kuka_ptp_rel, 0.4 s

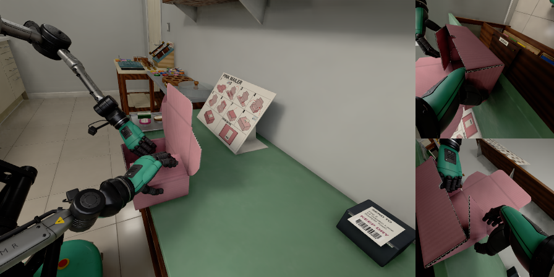R joints 0 46 -31 109 -26 0 42, 478 -129 89, 68 23 -69, 43 65 63, 59, tips 15 10 124, 22 84 126, 4 83 125, -12 85 122, -28 86 109. L joints 70 49 -108 104 19 -23 -8, 480 110 23, 66 14 -73, -1 98 18, 4, tips 11 -43 124, 21 -63 124, 4 -62 124, -12 -59 121, -28 -61 109. Torso joints 317. Base. Camera 375 -544 457, 43 76 -49, 89 -44 9

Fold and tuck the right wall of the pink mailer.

R: PTP_REL {A1 13.58, A2 6.50, A3 -15.59, A4 0.02, A5 -1.66, A6 -5.33, A7 -4.85}
R: GRIP(58.6)
R: SET_index({index_x -0.4, index_y -1.1, index_z 0.1})
L: GRIP(0.0)
